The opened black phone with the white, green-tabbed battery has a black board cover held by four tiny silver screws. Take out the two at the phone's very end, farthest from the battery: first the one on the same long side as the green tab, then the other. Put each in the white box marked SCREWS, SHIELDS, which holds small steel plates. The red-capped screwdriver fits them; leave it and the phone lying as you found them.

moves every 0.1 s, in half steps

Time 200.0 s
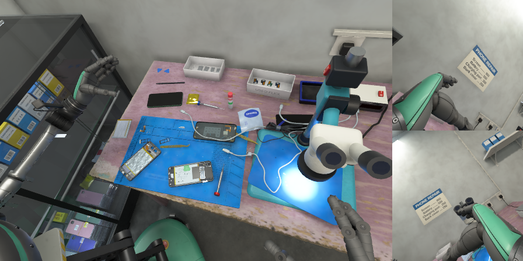C557 R528591260452507588580461546096t515488623i521606624m504606625r487607622l472604602e487592137 L420603367600494505507536407096t515512623i521394624m504394625r487393622l472396602e354610263

hold
Lm500502500
Li498500500m500519499r500511501l500502501
Li496500500m500544485r500542494l502524507
Li495500500m502554462r502563467l506554496
Lm502539457r503549448l507560468
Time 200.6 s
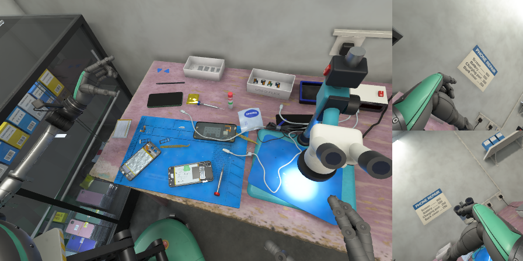C557 R528591260452507588580461546096t515488623i521606624m504606625r487607622l472604602e487592137 L420603367600494505507536407075t515512623i516395624m505449598r489452600l476440604e354610263

Li498500500m502516471l504536455
Ll501509466
Lm500501494l500499485
Lm500500495r500499495l501500495
R500506500 L500504500l501500497
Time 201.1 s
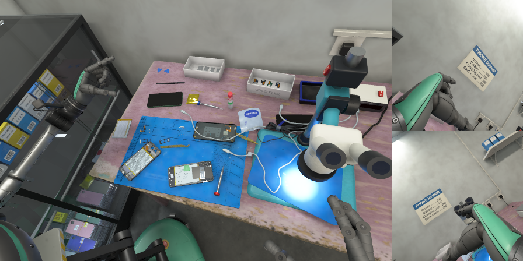C557 R528591260452507588580461546096t515488623i521606624m504606625r487607622l472604602e487592137 L420603367600494506507536407072t515512623i515394624m506457575r490460568l479462561e354610263

R500520500e509506496 L500518500r500500498e500516500
R500536500e517516493 L500536500r500500499e502534499
R501550502e517528493 L501550502e504544499
R503550500e514532495 L503550500e509544499
R502546499e512532496 L502546499e508542497
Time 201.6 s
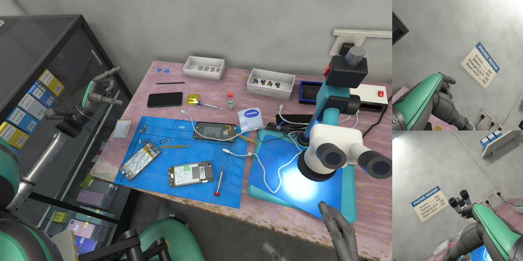C557 R528603260452507588580461546096t515488623i521606624m504606625r487607622l472604602e490597136 L420615368600494506507536407072t515512623i515394624m506457574r490460566l479461559e355618263

R500544500e511532495 L500542500498500501500e506540498
R498540501e509532496 L500540500e504538499
R500534500e509530496 L500538500e504538499
R500528500e511526492 L500530500502500499500e503536500
R500516500e511516492 L500516500e500528500
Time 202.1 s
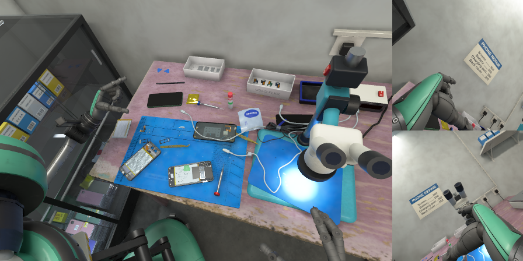C557 R528613260452507588580461546096t515488623i521606624m504606625r487607622l472604602e493606135 L420625368600495506507536407072t515512623i515394624m506457574r490460566l479461559e356629263

R499500498e507502495 L497502500
Re502496499 L497496500
hold
hold
hold
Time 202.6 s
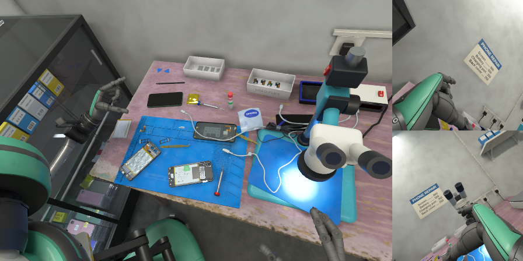C557 R528612260452507588579461546096t515488623i521606624m504606625r487607622l472604602e494606134 L419625368600494506507536407072t515512623i515394624m506457574r490460566l479461559e356630262

R498508501497502495500t500505501i500495501m500495500r500495500l500497502 L515504490507508507500t500495501i500505501
R496512501492504489500 L528506478513514515500t500489502i500510502
R496516501490506485500t500504501i500495501m500495500r500495500l500497502 L535508470518518522500t500488501i500512501
R496520501487506485500t500506500i500495500m500495500r500495500l500496502 L539510468521520522500t500489499i500513494
R494520502486506483500t500506500i500495500m500495500r500495500 L540510470521520522500t500490493i500511490
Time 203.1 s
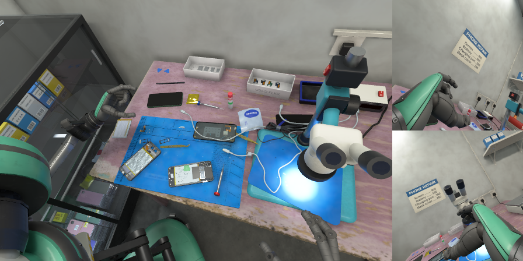C557 R527617260458520588577456547087t515496624i521597626m504599625r488599622l472599605e493605133 L428627360599510491487549414047t515497624i515413622m506457574r490460566l479461559e354629265

R494518502487506482500t500505500i500496500m500495500r500495500l500497501 L540508470519520523500t500489487i501511484e476486522
R494520502487506482500t500505500i500496500m500495500r500495500 L540508467519520523500t501490484i501511488e473484524
R494520502486506483500t500505500i500495500m500495500r500495500 L540508467521520522500t501490488i501511493e477486526
R494520502486506483500t500505500i500496500m500495500r500495500l500496502 L540508467521520522500t501488494i501510498
R494520502487506482500t500505500i500496500m500495500r500495500l501491504 L540506467522520524500t500490498i501511500
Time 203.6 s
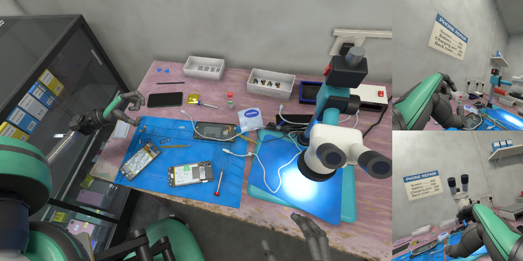C557 R526623260467537587572450548072t515504624i521590626m504591625r488591622l472595607e492604131 L439631351591534477461558429020t517478607i517431608m506457574r490460566l479461559e348625272

R493520500487506482500t500505500i500496500m500495500r500495500l501487503 L541508469522520524500t501490500i501505500
R494518502487506482500t500505500i500496500m500495500r500495500l500491501 L541508469521520522500i501505500
R492520503487506482500t500505500i500496500m500495500r500495500 L540506467519520523500t501495500
R498498501501500502500t500504500i500495500m500495500r500495500l500496500 L498500501500500500500t499502499i500503499
Rt500504500i500495500m500495500r500495500l500494500 Lt500496497i501510496m500500498r500499498l500499498
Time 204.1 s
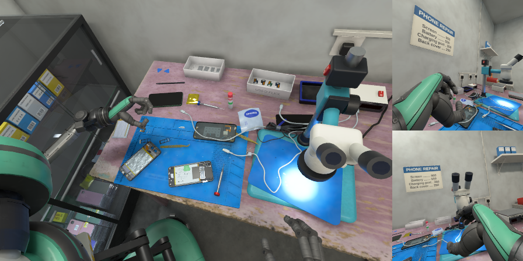C557 R526625260474545586569446549057t515511624i521583625m504583625r488583622l473581609e491605131 L444632347585545473449560438009t517471606i518438607m506457574r490460566l479461559e345623277

R502494499t500504500i500495500m500495500r500495500l500494500 Lt501490495i503514493m500500497r500500497l500500497
Rt500504500i500495500m500495500r500495500l500495500 Lt502487494i503513493m500500497r500500497l501500497
Rt500504500i500495500m500495500r500495500l500494500 Lt502489496i501507497m500500497r500500497l501499497
Rt500504500i500495500m500495500r500495500l500495500 Lt499506503i497489506m500500503r500500502l500500502
Rt500504500i500495500m500495500r500495500l500495500 Lt499507505i497489506r500499503l500500502
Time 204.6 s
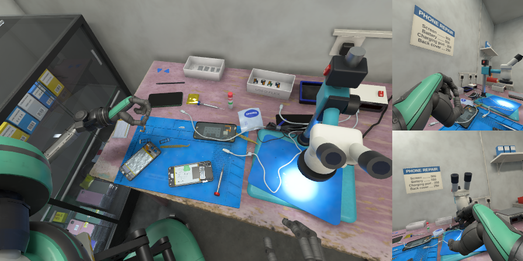C557 R526625260473544586569447549043t515517624i521575626m504575625r488575622l472572609e491605131 L444632347585545473449560438000t518463604i519444606m506457572r490460564l479461557e345623277

Rt500504500i500495500m500495500r500495500l500495500 Lt499507504
Rt500504500i500495500m500495500r500495500l500495500 Lr500500502l500500502
Rt500504500i500494500m500495500r500495500l500495500
Rt500505500i500494500m500495500r500495500l500495500
Rt500505500i500494500m500495500r500495500l500495500
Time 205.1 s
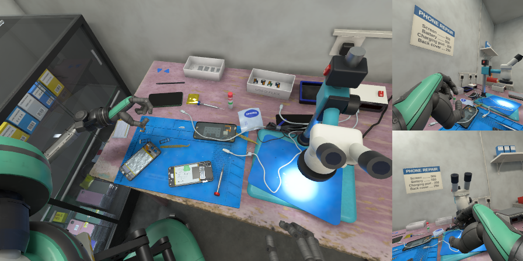C557 R526625260473544586569447549028t515524624i521566626m504566625r488566622l472564609e491605131 L444632347585545473449560438006t517468607i518438608m506457574r491460566l479461559e345623277

Rt500505500i500494500m500495500r500495500l500495500
Rt500505500i500494500m500495500r500495500l500495500
Rt500505500i500494500m500495500r500495500l500495500
Rt500505500i500494500m500495500r500495500l500495500
Rt500505500i500494500m500495500r500495500l500495500
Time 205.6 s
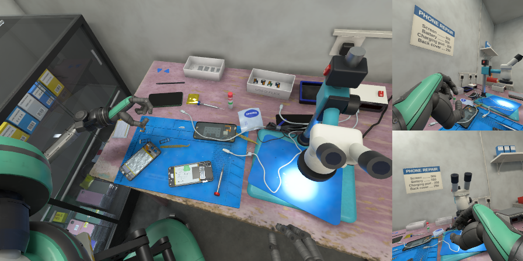C557 R526625260473544586569447549011t515531624i521557626m504558625r488558622l472556609e491605131 L444632347585545473449560438006t517468607i518438608m506457574r491460566l479461559e345623277

Rt500505500i500494500m500495500r500495500l500496500
Rt500505500i500494500m500495500r500495500
Rt499505500m500495500r500495500
Rt499505500m500496500 L504500499499502498500
Rt500506500 L525500490499508498500
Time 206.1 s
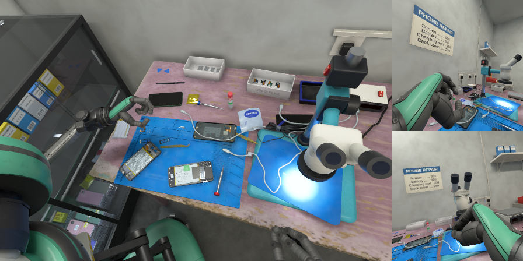C557 R526625260473544586569447549000t515538625i521549625m504551626r488551622l472553609e491605131 L445632346585545472448560439006t517468607i518438608m506457574r491460566l479461559e345623277

Rt500504500 L557498477499518496500
Rt502514495i500494497m500496498 L592494460498530494500
Rt501505498i500499499m500499499 L613490442499540496500
Rt501503499 L622490427503546498500
Rt501503499 L616492418507550503500
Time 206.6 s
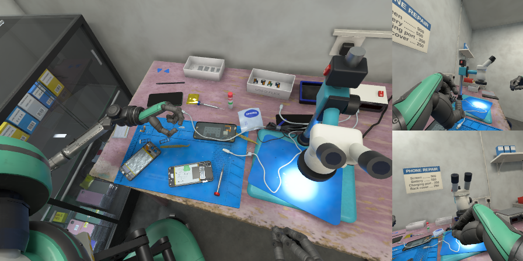C557 R526625260473544586569447549000t514539625i521549625m504550625r488551622l472553609e491605131 L472630330572542444433562460006t517468607i518438608m506457574r491460566l479461559e355629295

Rt501504499 L599498418510548508500e556496605
Rt501505498 L576504424514544512500e552484598
L555510439516536516500e546480583
L536514458515526514500e536478562
L519512475511518509500e523482543
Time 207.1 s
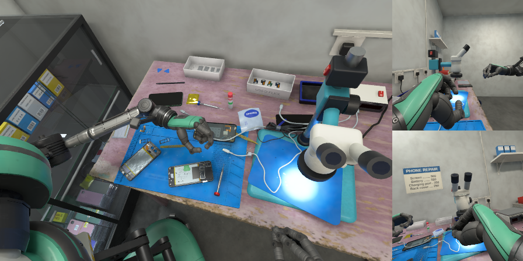C557 R526625260473544586569447549000t514539624i521549625m504550625r488551622l472553609e491605131 L488633313544556430418556493006t517468607i518438608m506457574r491460566l479461559e369626318

L506506488506510505500
L502502496
hold
Ri501501500
hold
R500504503498500497500t501504499 L500502497504500502500
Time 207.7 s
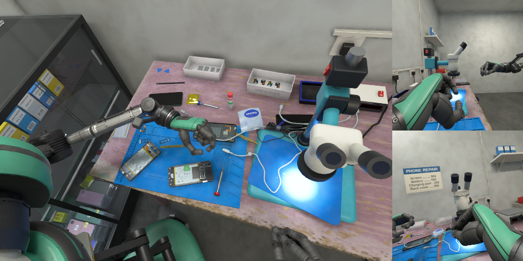C557 R526625260473545585569447549000t514539624i522548625m504550625r488551622l472553609e491605131 L488634312541558430417555497006t517468607i518438608m506457574r491460566l479461559e370625321

R502512506492504489500 L503508493515500507500
R501520509486506480500 L506514488522502511500
R501524512482508478500 L508516487526502513500
R502526513481510477500t500504498 L510518486529502517500
R501528512482510474500 L510518486530502515500
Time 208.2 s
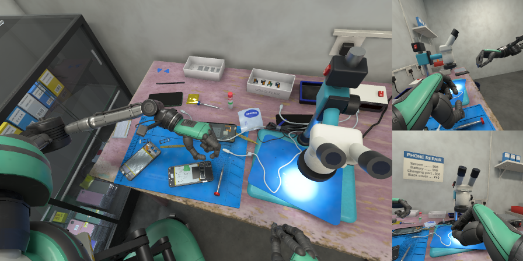C557 R527632263489560579562442553000t514539624i522548625m504550625r488551622l472553609e492606132 L490639309531577445410543510006t517468607i518438608m506457574r491460566l479461559e371618329

R501528512480508472500 L509518484530502515500
R501530512480508475500 L509518484530502515500
R502528513480508475500 L510520486530502515500
R500530514480510475500 L509520484529502517500
R500530514482510474500 L509520484529502517500
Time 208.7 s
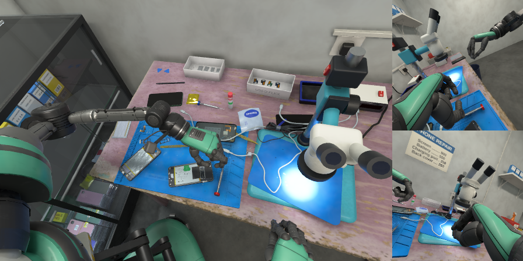C557 R528641266512574566552438559000t514539624i522548625m504550625r488551622l472553609e493610136 L492646306517593468406525522006t517468607i518438608m506457574r491460566l479461559e377611337

R500530514482508474500 L510520483530502515500
R502532513480508475500 L511520485530500515500
R502530513480510475500 L511520485530502515500
R499528513483508475500e498522526 L510520486528502515500
R500524510486506480500e499516523 L506516488522500511500
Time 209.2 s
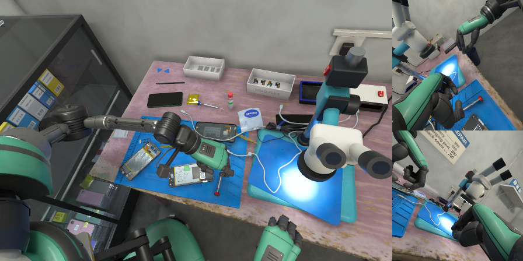C557 R529649270535578551542438566000t514539624i522548625m504550625r488551622l472553609e493617143 L494652303502600495404504528006t517468607i518438608m506457574r491460566l479461559e389615336

R500516507491504487500 L506510491517500507500
R500508503495502493500
hold
hold
L498524494500502500500
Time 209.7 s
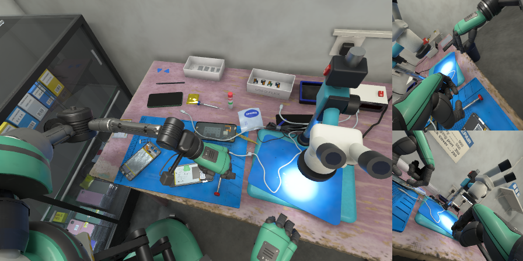C557 R529651270539578548540438568000t514539624i522548625m504550625r488551622l472553609e492619145 L494653302500600500404500528006t517468607i518438608m506457574r491460566l479461559e392617336

L498546490
L497552492
Ri500502500 L499548496
L499542496
L499534498
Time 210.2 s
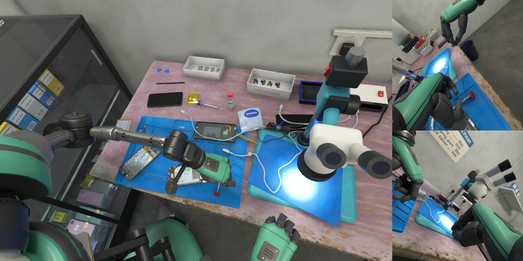C557 R529651270539578548540438568000t514539624i521548625m504550625r488551622l472553609e492619145 L494666300500600500404500529006t517468607i518438608m506457574r491460566l479461559e391620333

L500520500
hold
hold
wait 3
L500502500
L500506500
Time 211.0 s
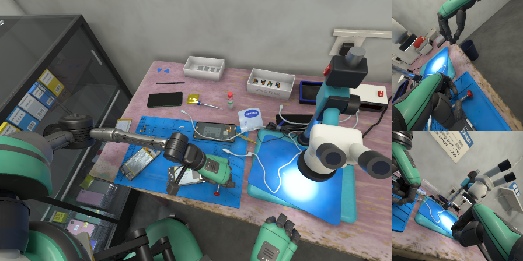C557 R529651270539578548540438568000t514539624i521548625m504550625r488551622l472553609e492619145 L494668300500600500404500529006t517468607i518438608m506457574r491460566l479461559e390621332

L500510500
L500508500
L500508500
L500508500
L500508500
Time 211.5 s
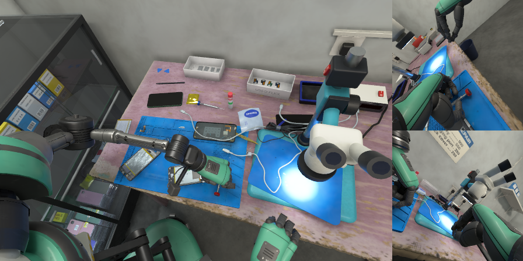C557 R529651270539578548540438568000t514539624i521548625m504550625r488551622l472553609e492619145 L494671300500600500404500529006t517468607i518438608m506457574r491460566l479461559e390621331

L500508500
L500508500
L502508499
L502508499
L500508500
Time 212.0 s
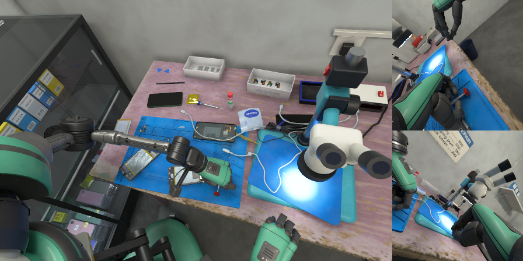C557 R529651270539578548540438568000t514539624i521548625m504550625r488551622l472553609e492619145 L494673300500600500404500529006t517468607i518438608m506457574r491460566l479461559e390622331

hold
hold
Lt500497500i500503500
Lt500495500i500505500
Li500505500
Rt501503499 L500502500i500505500
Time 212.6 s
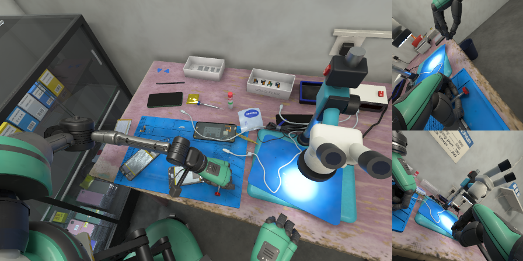C557 R529651270539578548540438568000t514539624i521548625m504550625r488551622l472553609e492619145 L494674300500600500404500529000t517464607i518442608m506457574r491460566l479461559e390622331

Lt500502500i501506500
Lt500501498i500502498r500500499
Lt501497497i501503497m500500498r500500497l500500498
Lt501493496i501504496m500500497
Lm500500497r500500497l501500497
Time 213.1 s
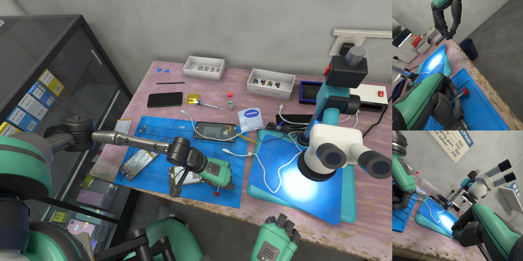C557 R529651270539578548540438568000t514539624i521548625m504550625r488551622l472553609e492619145 L494674300500600500404500529000t518464605i519445607m506457572r491460564l479461558e390622331

Lt501494498i501505498m500500497r500500497
Lm500500497l501499498
Li501506498m500500497r499500497l500500498
Lm500500497l500500498
Lm500500497r500500497l500500498
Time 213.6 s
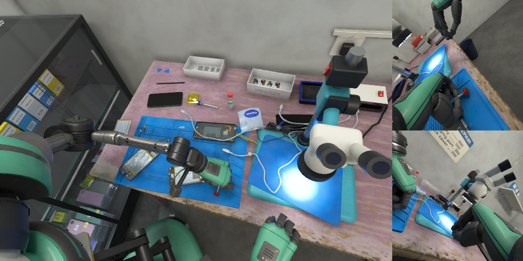C557 R529651270539578548540438568000t514539624i521548625m504550625r488551622l472553609e492619145 L494674300500600500404500529000t518464605i519445608m506457567r490460560l479461554e390622331

hold
Lt501494497i501506497m500500497r500499498l500499498
hold
L499498498t501492497i501508496m500499498l500499499
L497480500t502487493i503513492m500499500r500498499
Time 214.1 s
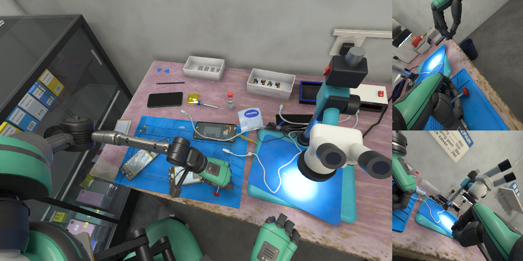C557 R529651270539578548540438568000t514539624i521548625m504550625r488551622l472553609e492619145 L494674300500600500404500529000t518463606i519446608m506456563r490459557l478459552e390622331

L498460501496500501500t502484491i503515490m500499500l500499499
L499454508483496500500t502484491
L499460516470492499500r499499499
L496466522454490501500
L493468529442486501500i503515490
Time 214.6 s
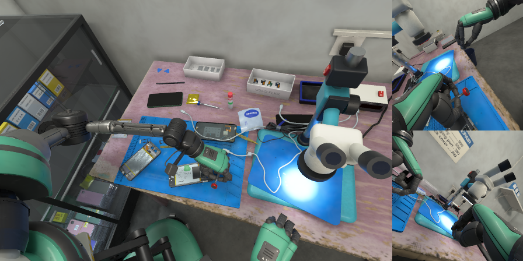C557 R529651270539578548540438568000t514539624i521548625m504550625r488551622l472553609e492619145 L493662303501596473403507521000t517463605i519446607m506455563r490457556l478458551e387618334

L494468533435484502500
R500500503 L494468533432484501500
R496502512500504500500 L493470532431484499500
R490506524500506500500 L492472527431482499500
R484510533500508500500t501504499 L492472527430482501500
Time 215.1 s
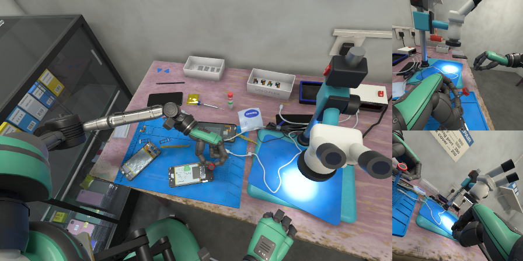C557 R528652274540578547542438566000t514539624i521548625m504550625r488551622l472553609e492621148 L492653310510562422401513498000t517463605i519446607m506455563r490457556l478458551e382619332

R482510540500508500500 L491472526430484501500
R481510543500508500500 L491474526431484499500
R482512544500510500500 L492474523434482500500
R481512545500510500500e488530552 L493480517443474499500
R479512544499510498500e488524552 L491486511453462496500
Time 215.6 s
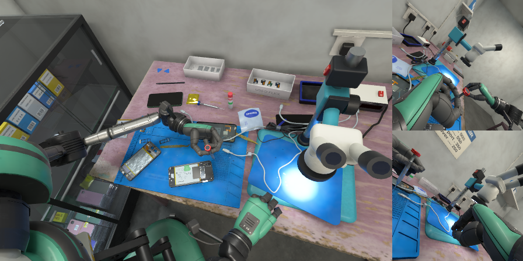C557 R523655286544579543548438563000t514539624i521548625m504550625r488551622l472553609e488630161 L491644316530508405405505471000t517463605i519446607m506455563r490457556l478458551e380628322

R481510543499510498500 L490496502472446495500
R482510544500510500500 L489502495490436497500
R479512544500508500500 L491506491499432498500
R481510543500508500500 L493506490500430497500
R484510540500508500500 L494508492500434497500
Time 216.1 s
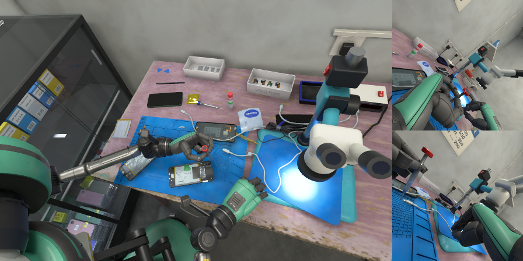C557 R519658297548579539553439558000t514539624i521548625m504550625r488551622l472553609e483636176 L490645316579500439439503421000t517463605i519446607m506455563r490457556l478458551e363634296

R485510538500508500500 L494506492500442500500
R488508528500506500500 L497504492500456500500
R492504520500504500500 L499502496500472500500
R497502510 L500500497500486500500
hold
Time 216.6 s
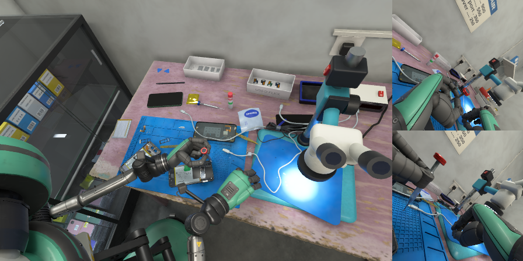C557 R516660303549579537556439556000t514539624i521549625m504550625r488551622l472553609e479638185 L490647316594501465465503406000t517463605i519446607m506455563r490457556l478458551e364636270

R500500500
hold
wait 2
L501502502498510504500e481496550
L500504503497522507500
L501504504497536510500
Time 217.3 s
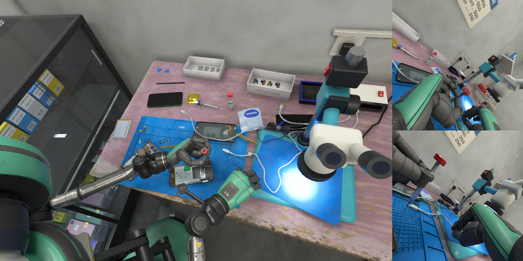C557 R516660303549579537555439556000t514539624i521549625m504550625r488551622l472553609e479638185 L490647316590502457457501410000t517463605i519446607m506455563r490457556l478458551e361636280

L502504503496546512500e480460653
L504506502498554514500
L506506501499558513500
L504506499502560510500
L503504500503558508500
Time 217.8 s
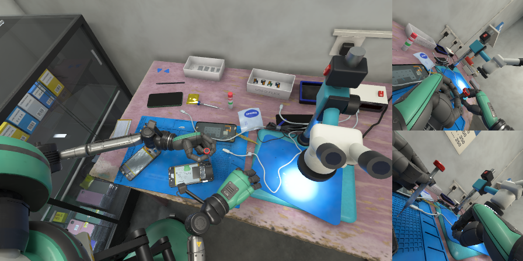C557 R516660303549579537555439556000t514539624i521549625m504550625r488551622l472553609e479638185 L490649315558509419419494442000t517463605i519446607m506455563r490457556l478458551e364626314

Ri500501500 L501500502501552504500
L500500503501542502500
L500500500501524502500
L500498500e511494512
Le500496507
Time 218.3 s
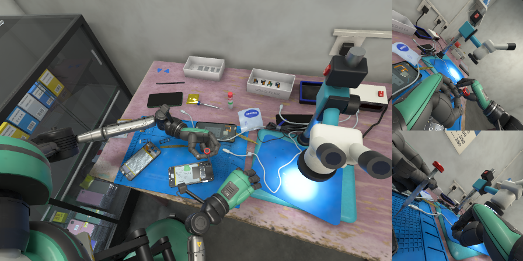C557 R516660303549579537555439556000t514539624i521548625m504550625r488551622l472553609e479638185 L489649314530510405405492469000t517463605i519446607m506455563r490457556l478458551e375624324

L500498500502500499500
Lt504485492m500499499
L502498499500502500500
L502500499500514500500
Ri501502500 L500500500500528500500
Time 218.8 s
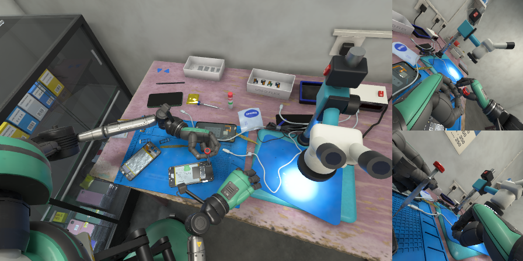C557 R516660303549579537555439556000t514539624i521548625m504550625r488551622l472553609e479638185 L489649314528511405405492471000t518463605i519446607m506454562r490457556l478458551e377624325

L503502500500540500500
L503502500500550500500
Ri500502500 L503500500501554502500
Ri500502500 L502498499501554502500
Ri500502500 L502498499501550502500
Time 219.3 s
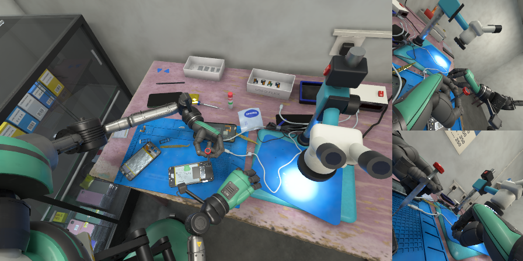C557 R516660303549579537555439556000t514539624i522548625m504550625r488551622l472553609e479638185 L487649314481510402402493518000t518463605i519446607m506454562r490457556l478458551e401624330

L502498499501544502500
L502498499501534502500
L499498498500526500500
L499498498500514500500
L500498500
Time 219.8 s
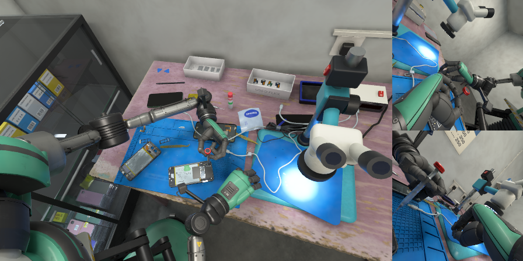C557 R516660303549579537555439556000t514539624i521548625m504550625r488551622l472553609e479638185 L487649314455510411411493545000t518463605i519446607m506454562r490457556l478458551e418620329

hold
L500500500502500499500
hold
hold
L498504501501500494500
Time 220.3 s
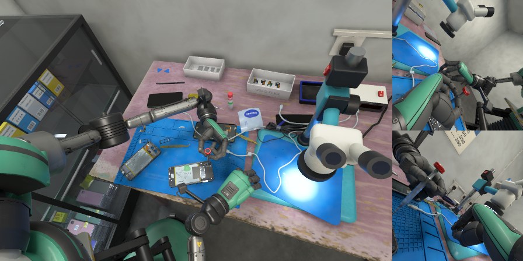C557 R516660303549579537555439556000t514539624i521548625m504550625r488551622l472553609e479638185 L487649314455511412411493545000t518463605i519446607m506454562r490457556l478458551e419620330

Rt500503499 L498508504500500490500
L497508502500500490500
L498506501501500492500
L498508501
L500506500
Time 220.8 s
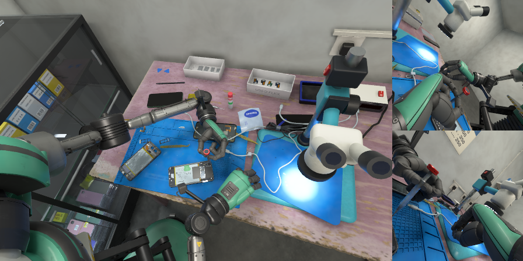C557 R516660303549579537555439556000t514539624i521548625m504550625r488551622l472553609e479638185 L486651315456514412411499545000t518463605i519446607m506454562r490457556l478458551e419620329

hold
Rt501504499
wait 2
L499500498
L499502498
hold
L500502500
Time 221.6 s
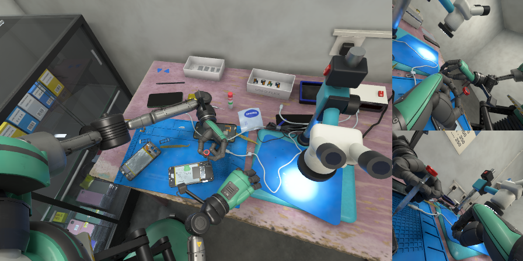C557 R516660303549579537555439556000t514539624i521548625m504550625r488551622l472553609e479638185 L486652315456514412411499545000t518463605i519446607m506454562r490457556l478458551e419620329

L500504500502500499500
hold
L499504498502500499500
hold
hold
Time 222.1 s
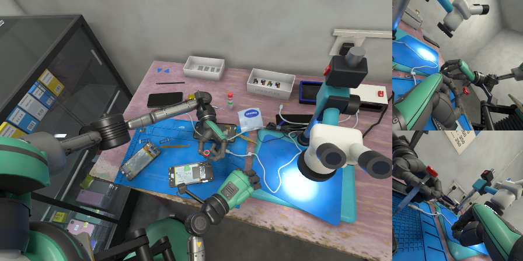C557 R516660303549579537555439556000t514539624i521548625m504550625r488551622l472553609e479638185 L486652314456516412411500545000t519463605i519446607m506454562r490457556l478458551e419620329

hold
L500502500
L500500500
L500498500
L499498498498500501500
L499500498
L500502500
L500504500
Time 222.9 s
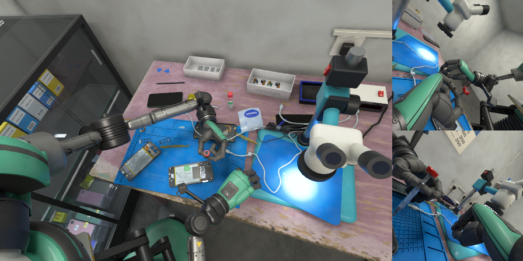C557 R516660303549579537555439556000t514539624i521548625m504550625r488551622l472553609e479638185 L486652314456515412411499545000t519463605i519446607m506454562r490457556l478458551e419620329

L500506500502500499500
hold
hold
L498502501t501485492i504515489
L498498501
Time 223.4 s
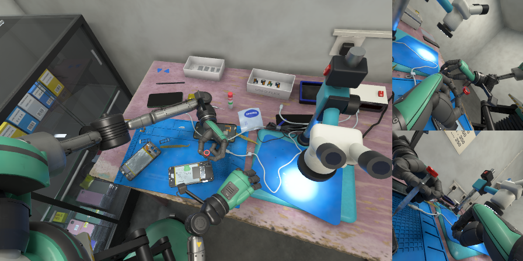C557 R516660303549579537555439556000t514539624i521548625m504550625r488551622l472553609e479638185 L486652315456516412411500545000t519463605i519446607m506454562r490457556l478458551e419620329

L498498501497500502500
L498498501493500500500
hold
L500498500
L500498500498500501500
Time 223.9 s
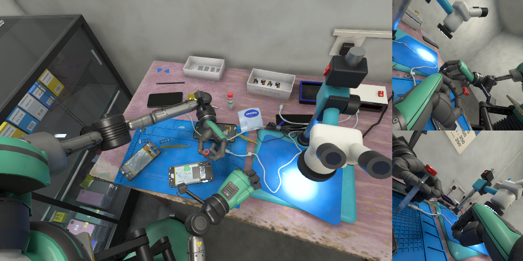C557 R516660303549579537555439556000t514539624i521548625m504550625r488551622l472553609e479638185 L486652315456513411411501545000t518463605i519446607m506454562r490457556l478458551e420620328

hold
L500498500
L500496500
L502494499498500501500
hold
